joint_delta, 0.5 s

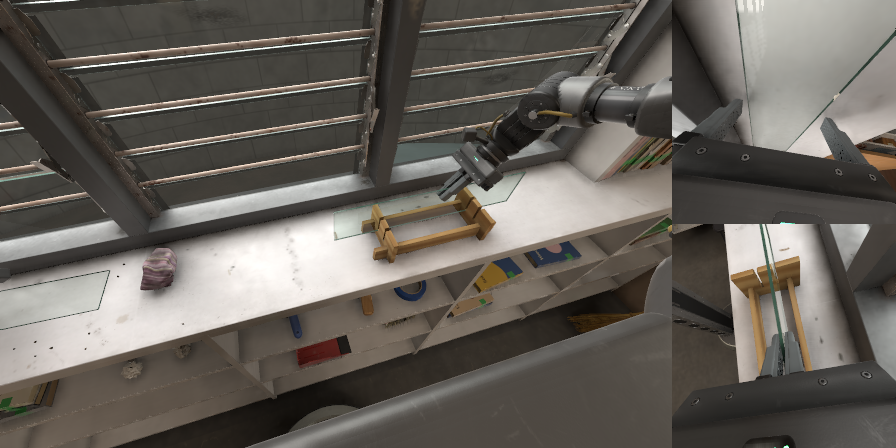R joints 103 58 -128 80 -46 46 -149, 530 -412 118, 0 62 -78, 100 0 0, 5. L joints 88 43 -135 43 -57 1 -172, 565 708 24, 2 50 -87, -100 3 0, 110. Torso joints 924. Base. Camera 123 -21 614, 61 -17 -78, -27 -96 0

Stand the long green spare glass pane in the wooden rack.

R497501502499503504500517 L492497500491507504499500
